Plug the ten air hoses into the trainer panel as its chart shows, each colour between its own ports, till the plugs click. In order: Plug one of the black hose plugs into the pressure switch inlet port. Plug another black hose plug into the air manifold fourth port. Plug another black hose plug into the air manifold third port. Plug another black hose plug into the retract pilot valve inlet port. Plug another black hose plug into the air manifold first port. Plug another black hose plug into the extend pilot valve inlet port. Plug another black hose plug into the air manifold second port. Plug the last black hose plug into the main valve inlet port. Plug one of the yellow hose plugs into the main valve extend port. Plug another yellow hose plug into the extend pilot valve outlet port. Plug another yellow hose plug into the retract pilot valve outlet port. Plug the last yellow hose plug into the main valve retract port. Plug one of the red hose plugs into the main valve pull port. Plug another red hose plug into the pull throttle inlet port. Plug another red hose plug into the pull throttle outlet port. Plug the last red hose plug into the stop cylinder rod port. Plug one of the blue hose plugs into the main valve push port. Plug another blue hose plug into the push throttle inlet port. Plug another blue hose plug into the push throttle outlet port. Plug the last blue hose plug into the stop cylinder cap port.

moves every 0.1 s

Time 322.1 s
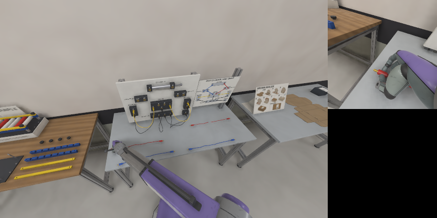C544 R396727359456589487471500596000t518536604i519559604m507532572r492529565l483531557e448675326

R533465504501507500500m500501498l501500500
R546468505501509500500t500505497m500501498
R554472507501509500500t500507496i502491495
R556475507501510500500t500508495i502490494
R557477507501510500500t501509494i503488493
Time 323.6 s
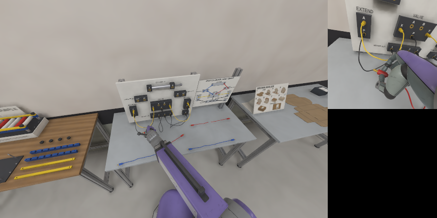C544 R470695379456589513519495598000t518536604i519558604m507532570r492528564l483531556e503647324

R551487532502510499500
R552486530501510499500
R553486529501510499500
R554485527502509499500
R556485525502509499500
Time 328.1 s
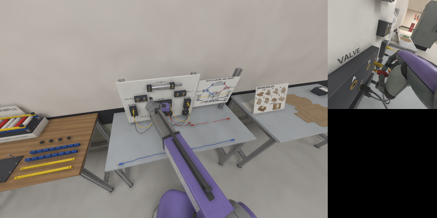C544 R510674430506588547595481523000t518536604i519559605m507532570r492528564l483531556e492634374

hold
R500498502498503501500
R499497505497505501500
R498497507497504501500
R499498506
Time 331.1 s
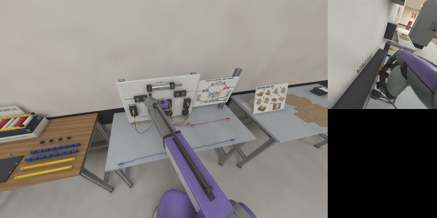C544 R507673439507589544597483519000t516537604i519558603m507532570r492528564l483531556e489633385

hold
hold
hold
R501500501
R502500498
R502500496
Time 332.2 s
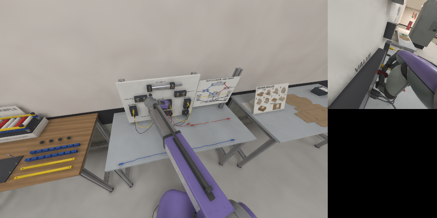C544 R508673437507590544596483520000t518536604i519558603m507532570r492528564l483531556e489633383

hold
R501499499t501508495i501493496r500500499
Rt501500500i500499500r500500499l499500500
R501499500t500499500i500501500r499500500l499500500
Rr499500500l501500500
Rt500499500i500501500r501500500l501500500
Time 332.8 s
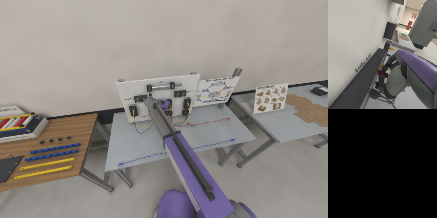C544 R508673438507590544597483520000t518535605i519560604m507532570r492528565l483531556e489633384

R501499500t501498500r501500500
R501498500t501495501i499505501m500500501r500500501l500500501
R501497499t499491499i498509501m500500503r499501505l500500506
R501494496t499492499i498509501m500502511r499501505l500499508
R501490492t499496499i499505500m500502509l499501507
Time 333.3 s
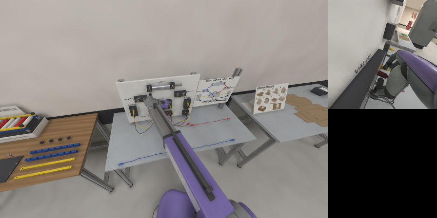C544 R508672437507590544597483520011t517526604i517569605m507533577r492529570l483530562e489632384

R501485486i500501500m499503509r499502507l500501504
R501481481m499501503r499502507l500501503
R502479472m500501503l500500505
R504479465m500501503l500501506
R505483462r500500501
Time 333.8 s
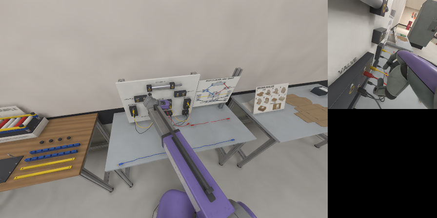C544 R508664427507589544597483520012t517526604i517569605m507535583r491531577l482531568e490625373

R506488467m500501503
R504494480l500501502
Rm500501502
hold
R501499499
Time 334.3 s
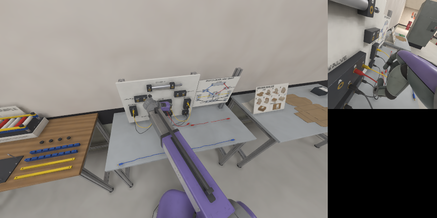C544 R510662418507589544597483520012t517526604i517569605m507536586r491531578l482532570e492622365

hold
R501499499
R502499498
R506499492500496500500
R513500485499491501500
R524505483498485501500
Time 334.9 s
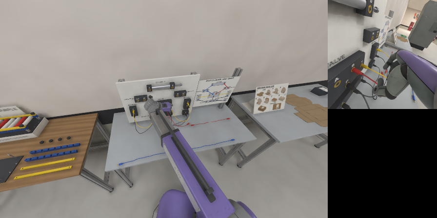C544 R512662416504590544595483525012t517526604i517569605m506537586r491531578l482532570e495622361

R535511486498482501500
R541515490498480501500
R542516493498480501500
R542516495498480501500
R542517496497480501500
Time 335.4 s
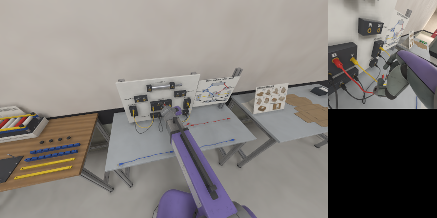C544 R529669411489592539583486555012t517526604i517569605m506537586r491531578l482532570e521627350

R542517496497480501500
R542518496497480500500
R542518497498480500500
R541517498498480500500
R541518498498481500500
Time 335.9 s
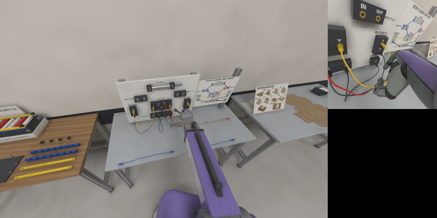C544 R548678410477593528559490580012t517526604i517569605m506537586r491531578l482532570e548633346

R541518498498481499500
R541519499498480499500
R540520500498480499500
R539522501498480499500
R537524502498480498500
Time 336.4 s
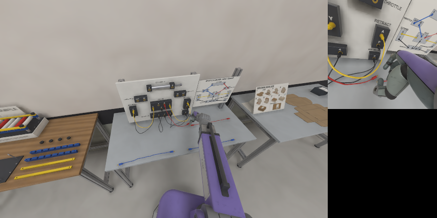C544 R567689409471594516530493595012t517526604i517569605m506537586r491531578l482532570e572640349

R534526504498479498500
R532528506498479498500
R527531509498480498500
R521533512498480498500
R511536516498480498500
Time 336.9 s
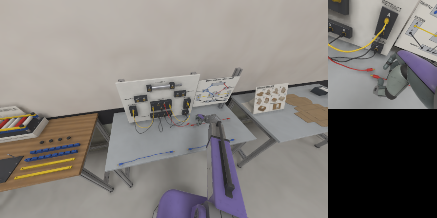C544 R581703413470596503496496600012t517526604i517569605m506537586r491531578l482532570e593652361

R503536520498480498500
R495536522498480497500
R490534523499481497500
R484532524499485498500
R480529523499490499500
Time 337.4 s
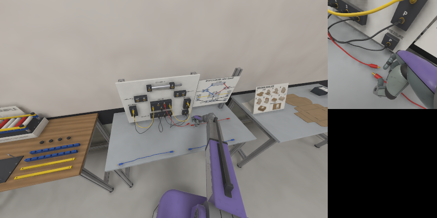C544 R579721423475596491464500593012t517526604i517569605m506537586r491531578l482532570e597666380

R477520519500495499500
R477512513
R484504506
hold
hold
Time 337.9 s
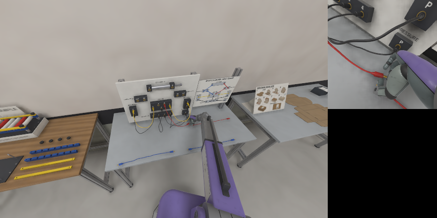C544 R570728429477597490460500592012t517526604i517569605m506537586r491531578l482532570e590672387

hold
hold
R497498497
R494499496500500501500
R494504496
R497510498
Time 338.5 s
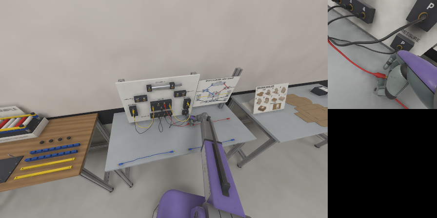C544 R569728428476596490460500592012t517526604i517569605m506537586r491531578l482532570e589672386

R499510499
R500508499
R500505499
R500503499
hold
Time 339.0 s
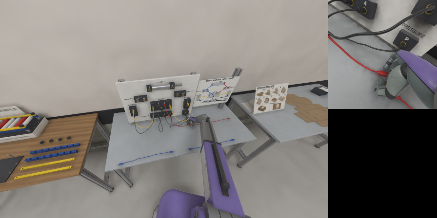C544 R568732428476596490460500592012t517526604i518569605m506537586r491531578l482532570e589676387

hold
hold
Rt500504500i500497500
Rt500505500i500496500
hold
Rt500503500i500496500
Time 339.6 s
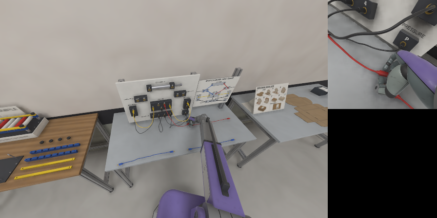C544 R568732428476596490460500592006t517530604i518565604m506537586r491531578l482532570e589676387

Ri500496500
Rt500502500i501496500
Rt500502501i501496500
Rt500503500i501496499
Rt500503500i500495499
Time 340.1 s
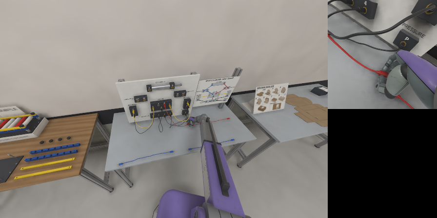C544 R568732428476596490460500592000t518533604i519560604m506537586r491531578l482532570e589676387

Rt500501499i500498499
Rt500506497i501493496m500498497r500499496l501500498
Rt501511494i502489492m500498496l501499496
Rt501511495i502489493m500498496r501499496l502499496
Rt500505497i501494496m500498496r501499496l502499496
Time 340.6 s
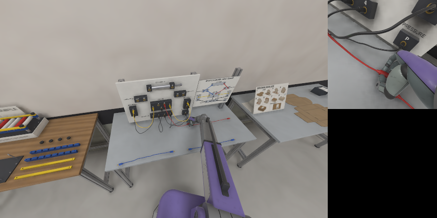C544 R568732428476596490460500592000t518535603i519558603m507535582r492530575l483531566e589676387

Rt500503498i501496498m500498496r500499496l502500496
Ri501495498m500499496r500499496l501499496
Ri501494497m500499496r500499496l500499496
Rt499502498m500499496r500499496l500499496
R501494495t499501498i501495497m500499496r500499496
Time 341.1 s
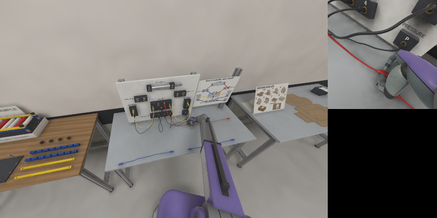C544 R568732428476596490460500592000t519536603i519560604m507533576r492529569l484530559e589676387

R501489490500501500500t499501499m500499496r500499496l500501498
R501486482500506500500t499500499i501495498m500499496r500500496
R500487476500511500500i501496498m500500497l500501499
R498488469500516500500r500500497
R497490466500519500500t500502498i501495497m500501498r500500497
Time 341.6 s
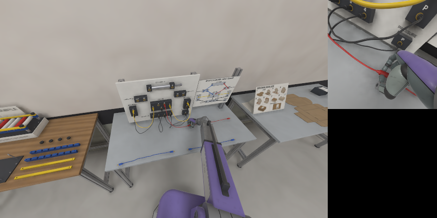C544 R568726418475596494475500597000t518535603i519559604m507532571r492528565l483531557e586671375

R496492463500521500500t500503498
R495493464500521500500t500504498i501494497
R493493464500521500500t499504497i501493496
R491494465500520500500t499505497i501492496
R487495465500520500500
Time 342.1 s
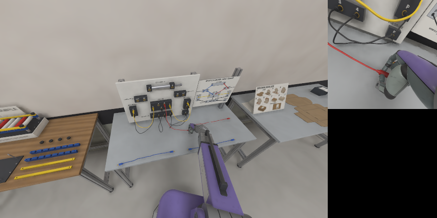C544 R565724401474596503511500599000t518536603i519559604m507533570r492528565l483531557e575667351

R484495467500521500500t500505497
R481496468499521500500i502492495
R479497470499521500500
R477500477499521500500
R475503483500521500500
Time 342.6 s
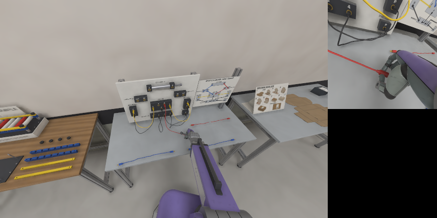C544 R555723388476596512545500589000t518536603i520559604m507533570r492528565l483531557e558664334

R473506488500521500500
R471506490500521500500
R469504488500521500500
R467502485500522500500
R466500481500522500500
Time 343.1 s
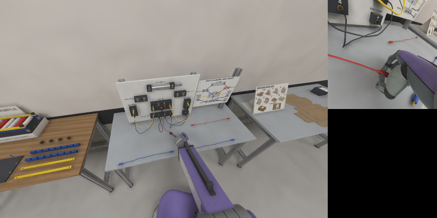C544 R540725382482596520574500568000t518536604i520559604m507533570r492528565l483531557e538666329

R467498478500521500500
R469496475499521500500
R470495474499521501500
R469496477499521501500
R468499482499521501500
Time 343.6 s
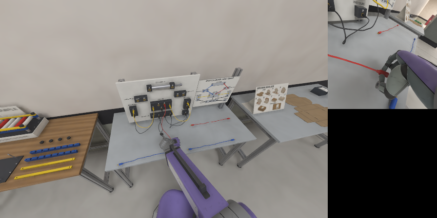C544 R525723371490596525593499538000t518536604i520559604m507533570r492528565l483531557e517665324

R467502488499521501500
R466504491499521501500
R467506493499520501500
R470508494498519501500
R478511496498516501500
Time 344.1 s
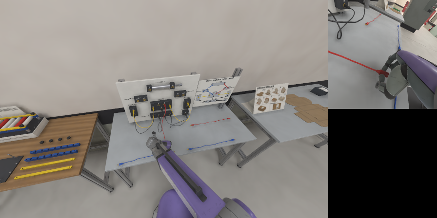C544 R509726367499596527600500505000t518536604i520559604m507533570r492528565l483531557e497668328

R485514498499512501500
R493514498499507501500t500504497i501493497
R498511499t500501498i500496498
Rt500500499i500497499
R501502500m500500501r500501499l501500502
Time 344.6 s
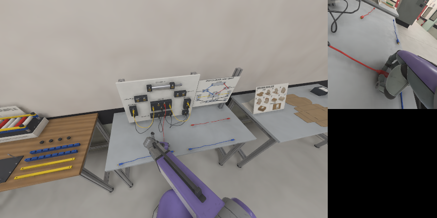C544 R507731366501597526600500497000t518535603i519560604m507533570r492528565l483531557e491673332

Ri500496498m500500502
hold
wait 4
Rm500500501r499500499l500500502
Ri500498499l500500501
Rt500499500i500501500m500500499r501500500l500500499
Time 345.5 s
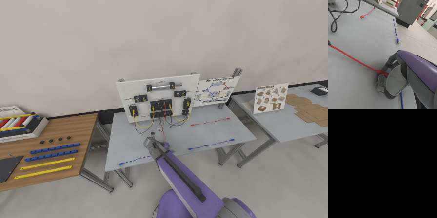C544 R507731366500597526600500497000t518535603i519560604m507532572r492529566l483531558e492673332

Rm500500499r501500500l501500500
Rt500499500
Rt500499500i500501500
Rt500498500i500502500
Rt500494501i499506500m500500502r499500501l500500502
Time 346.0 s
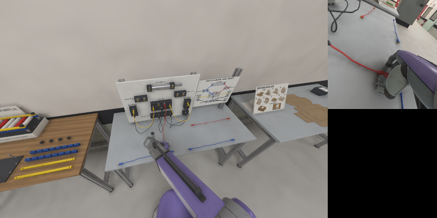C544 R507731366500597526600500497000t518532604i518563605m507533571r493529566l484531557e492673332

Rt500492502i499508501m500501503r499500503l499500506
Rt499495501i499506501m500502509l499500505
Rt499498499m500502509r499500506l499501508
Rm499503509r500500505l500501505
Rm499502507r500500505l500501504
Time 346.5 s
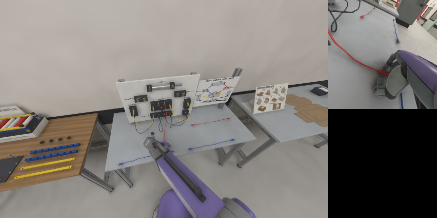C544 R507731366500597526600500497011t517526604i517570606m506535583r492529574l482532566e492673332

Rm500501503r500501503l500501502
Rm500501502l500501502
Rm500501502r499502503l500500504
hold
R501498500m500500501l500500502
Rl500500501
hold
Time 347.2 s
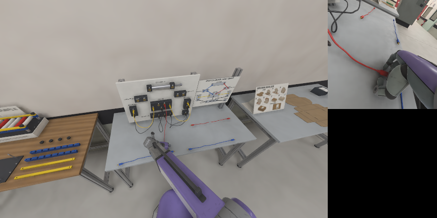C544 R507731366500597526600500497012t517526604i517570606m506536587r491531578l482532570e492672332

R500499499
R500496499
R500492499
R501488500
R501485500
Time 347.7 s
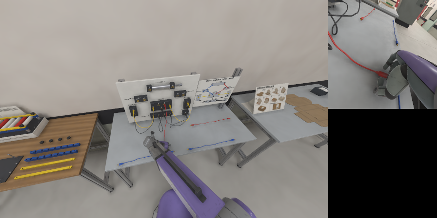C544 R506728366500597526600500497012t517526604i517570606m506536587r491531578l482532570e492670332

R501482498
R501481493
R501485493
R500492496
hold
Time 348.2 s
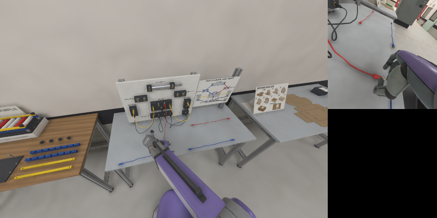C544 R506721364500597526600501497012t517526604i517570606m506536587r491531578l482532570e492664330

hold
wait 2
R501497499
R501490499500499500500
R500482499500497500500
R499482499501491500500
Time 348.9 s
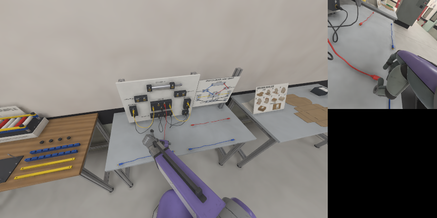C544 R506718364500597526600500498012t517526604i517570606m506536587r491531578l482532570e492661329

R497486499501485500500
R495491498502480500500
R493493498502479500500
R492495498502478501500
R491496499501479501500
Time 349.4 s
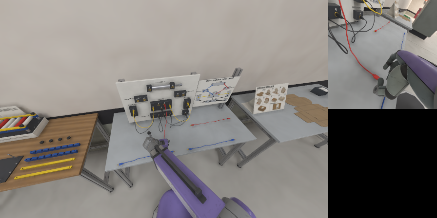C544 R503714364492596527596500529012t517526604i517570606m506536587r491531578l482532570e496657320

R488499503502479501500
R484501507502479501500
R482504509502478501500
R482504510501478501500
R483505510501479501500
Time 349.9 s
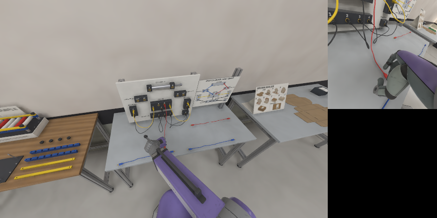C544 R495715367482595524579500561012t517526604i517570606m506536587r491531578l482532570e498658316

R484504509501479501500
R484504508502479502500
R485504508502479502500
R487504507501478502500
R488503506501478502500
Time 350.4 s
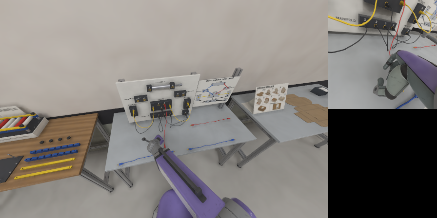C544 R486717371473595517552500585012t517526604i517570606m506536587r491531578l482532570e502661318

R489502504501479502500
R490501503501479502500
R492501502500478502500
R492500500500478502500
R493499498500479502500
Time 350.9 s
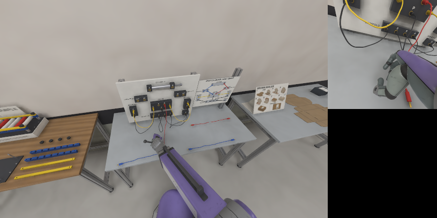C544 R481718372466594506518500598012t517526604i517570606m506536587r491531578l482532570e508662321

R494497497500479502500
R496496495500479502500
R496496493500479502500
R496495491499479502500
R495494489499478502500
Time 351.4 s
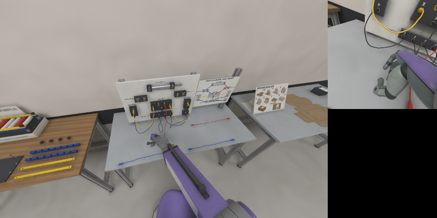C544 R478717369465593494483500598012t517526604i517570606m506536587r491531578l482532570e514661324

R495493487499478503500
R496492485499478503500
R497492483499478502500
R496492482499478502500
R494494487498478502500
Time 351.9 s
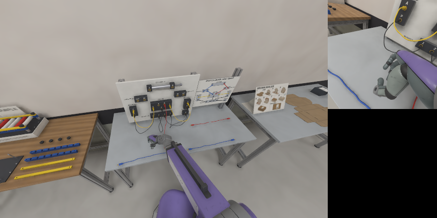C544 R476714361467592481448500586012t517526604i517570606m506536587r491531578l482532570e518659327

R491497494498478502500
R489499498498478502500
R488500499498479502500
R489500499498479501500
R489500499498478501500
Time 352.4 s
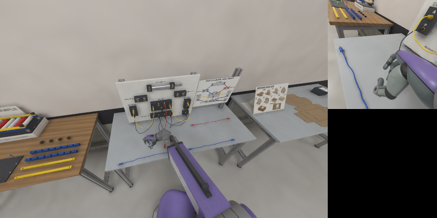C544 R471713359475591468421500562012t517526604i517570606m506536587r491531578l482532570e516660338

R489499498498478501500
R488499498498479501500
R488500498498479501500
R488500499498479501500
R489499499498479501500
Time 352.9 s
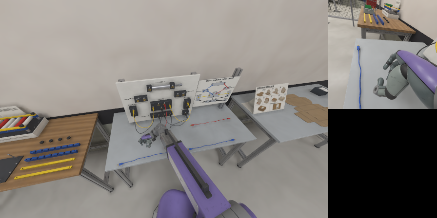C544 R465714358488590458404500529012t517526604i517570606m506536587r491531578l482532570e508661351

R489499499498480501500
R487500498499484500500
R485500497499488500500
R489500497
hold
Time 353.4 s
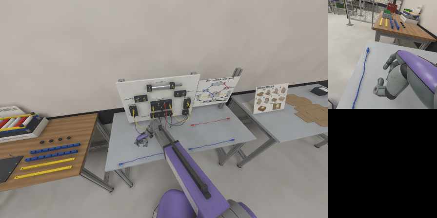C544 R459714357498589455400501506012t517526604i517570606m506536587r491531578l482532570e499663359

R500499499
hold
hold
R501499500500499500500 B501497500
B504487500
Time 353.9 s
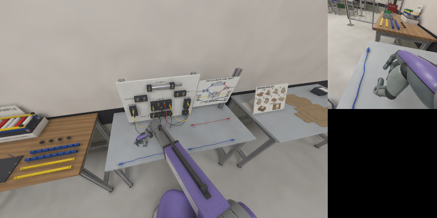C544 R460714357498589455400501505012t517526604i517570606m506536587r491531578l482532570e499663360

B508473500
B511461501
B514451501
B516445501
B517442501
